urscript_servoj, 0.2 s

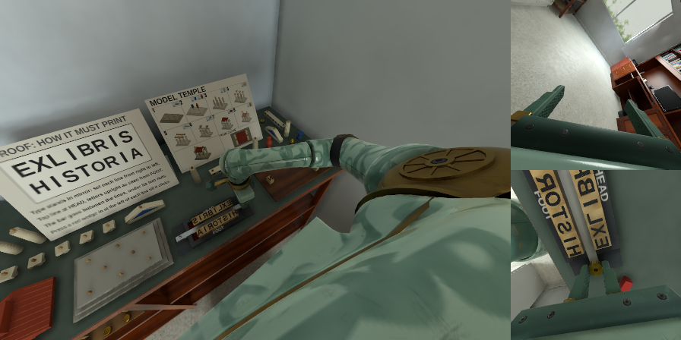R joints 48 43 -67 113 91 -111 19, 383 -191 833, -1 0 -100, 98 -18 -1, 23. L joints -8 -1 17 53 13 -133 66, -33 376 627, -91 34 -25, 10 75 65, 110. Torso joints 350. Base. Head -38 51. Camera 121 -47 1381, 49 -39 -78, -62 -79 0
servoj([0.8374, 0.7566, -1.1767, 1.9792, 1.5804, -1.9372, 0.3323]) # right
rq_move(201) # right
servoj([-0.1422, -0.0111, 0.2902, 0.9221, 0.2294, -2.3243, 1.1514]) # left
rq_move(0) # left
set_torso([0.350])
set_base([0.000, 0.000, 0.0000])
set_head([-0.6632, 0.8927])

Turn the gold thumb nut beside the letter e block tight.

servoj([0.8324, 0.7512, -1.1672, 1.9730, 1.5894, -1.9506, 0.8560]) # right
rq_move(255) # right
servoj([-0.1398, -0.0097, 0.2887, 0.9160, 0.2292, -2.3210, 1.1518]) # left
